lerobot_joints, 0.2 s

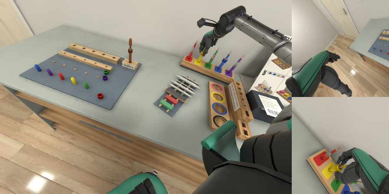R joints 115 90 -97 79 64 -66 30, 495 -676 914, -8 -11 -99, 78 -63 0, 23, tips 15 28 124, 24 66 125, 6 65 125, -10 41 58, -22 42 52. L joints 148 48 -79 81 84 -115 44, 484 287 1290, 0 0 -100, -95 -30 0, 96, tips 15 12 123, 21 -106 124, 4 -106 125, -13 -107 122, -28 -104 102. Torso joints 168. Base. Head -32 39. Camera 167 -46 1205, 50 -42 -76, -52 -84 12
{"right_j1.pos": 114.7, "right_j2.pos": 89.7, "right_j3.pos": -96.7, "right_j4.pos": 79.4, "right_j5.pos": 64.3, "right_j6.pos": -65.9, "right_j7.pos": 30.1, "right_grip.pos": 23, "right_thumb_x.pos": 14.7, "right_thumb_y.pos": 28.1, "right_thumb_z.pos": 124.1, "right_index_x.pos": 24.2, "right_index_y.pos": 66.2, "right_index_z.pos": 125.2, "right_middle_x.pos": 5.8, "right_middle_y.pos": 65.0, "right_middle_z.pos": 125.1, "right_ring_x.pos": -10.0, "right_ring_y.pos": 40.8, "right_ring_z.pos": 57.8, "right_little_x.pos": -22.4, "right_little_y.pos": 41.6, "right_little_z.pos": 52.5, "left_j1.pos": 148.3, "left_j2.pos": 47.9, "left_j3.pos": -78.7, "left_j4.pos": 80.5, "left_j5.pos": 84.0, "left_j6.pos": -114.7, "left_j7.pos": 44.4, "left_grip.pos": 100, "left_thumb_x.pos": 15.1, "left_thumb_y.pos": 12.0, "left_thumb_z.pos": 123.1, "left_index_x.pos": 21.1, "left_index_y.pos": -105.7, "left_index_z.pos": 124.2, "left_middle_x.pos": 4.0, "left_middle_y.pos": -106.2, "left_middle_z.pos": 125.3, "left_ring_x.pos": -12.5, "left_ring_y.pos": -106.9, "left_ring_z.pos": 121.5, "left_little_x.pos": -28.1, "left_little_y.pos": -104.4, "left_little_z.pos": 102.2, "t1.pos": 167.8, "forward.pos": 0.0, "left.pos": 0.0, "turn_left.pos": 0.0, "pan.pos": -32.4, "tilt.pos": 39.1}

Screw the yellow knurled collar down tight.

{"right_j1.pos": 113.7, "right_j2.pos": 92.0, "right_j3.pos": -95.0, "right_j4.pos": 74.3, "right_j5.pos": 84.1, "right_j6.pos": -57.9, "right_j7.pos": -5.6, "right_grip.pos": 24, "right_thumb_x.pos": 14.8, "right_thumb_y.pos": 27.7, "right_thumb_z.pos": 124.1, "right_index_x.pos": 24.2, "right_index_y.pos": 66.0, "right_index_z.pos": 125.2, "right_middle_x.pos": 5.8, "right_middle_y.pos": 65.4, "right_middle_z.pos": 125.1, "right_ring_x.pos": -10.0, "right_ring_y.pos": 40.2, "right_ring_z.pos": 63.2, "right_little_x.pos": -21.4, "right_little_y.pos": 40.1, "right_little_z.pos": 56.0, "left_j1.pos": 148.2, "left_j2.pos": 47.9, "left_j3.pos": -78.7, "left_j4.pos": 80.5, "left_j5.pos": 84.0, "left_j6.pos": -114.7, "left_j7.pos": 44.4, "left_grip.pos": 100, "left_thumb_x.pos": 15.0, "left_thumb_y.pos": 12.0, "left_thumb_z.pos": 123.1, "left_index_x.pos": 21.1, "left_index_y.pos": -105.7, "left_index_z.pos": 124.2, "left_middle_x.pos": 4.0, "left_middle_y.pos": -106.2, "left_middle_z.pos": 125.3, "left_ring_x.pos": -12.5, "left_ring_y.pos": -106.9, "left_ring_z.pos": 121.5, "left_little_x.pos": -28.1, "left_little_y.pos": -104.4, "left_little_z.pos": 102.2, "t1.pos": 167.8, "forward.pos": 0.0, "left.pos": 0.0, "turn_left.pos": 0.0, "pan.pos": -32.4, "tilt.pos": 39.0}
